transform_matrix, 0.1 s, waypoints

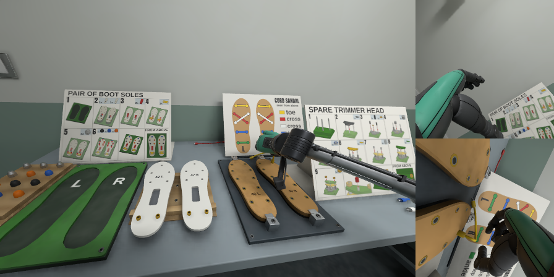R 668 -337 88, 51 -74 -43, 79 61 -11, 15, tips 17 26 106, 17 68 108, 7 44 74, -10 40 66, -21 39 60. L 474 236 454, 76 1 -66, -66 0 -76, 96, tips 15 12 123, 21 -106 124, 4 -106 125, -13 -107 122, -28 -104 102. Base. Head -8 6. Camera 235 -13 329, 91 -14 -39, -13 -99 4
right matrix: -0.343 0.788 0.512 0.668 0.285 0.607 -0.742 -0.337 -0.895 -0.108 -0.432 0.088; gripper: 0.015; thumb: 0.017 0.026 0.106; index: 0.017 0.068 0.108; middle: 0.007 0.044 0.074; ring: -0.010 0.040 0.066; little: -0.021 0.039 0.060
left matrix: 0.008 -0.655 0.755 0.474 -1.000 -0.004 0.006 0.236 -0.001 -0.755 -0.655 0.454; gripper: 0.096; thumb: 0.015 0.012 0.123; index: 0.021 -0.106 0.124; middle: 0.004 -0.106 0.125; ring: -0.013 -0.107 0.122; little: -0.028 -0.104 0.102
base: 0.000 0.000 0.000
head: -0.141 0.098

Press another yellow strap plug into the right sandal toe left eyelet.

right matrix: -0.350 0.816 0.460 0.679 0.399 0.574 -0.715 -0.334 -0.848 -0.067 -0.527 0.101; thumb: 0.016 0.026 0.107; index: 0.017 0.068 0.107; middle: 0.007 0.043 0.074; little: -0.021 0.039 0.058
left matrix: 0.006 -0.655 0.755 0.475 -1.000 -0.005 0.004 0.236 0.001 -0.755 -0.655 0.454
head: -0.140 0.099
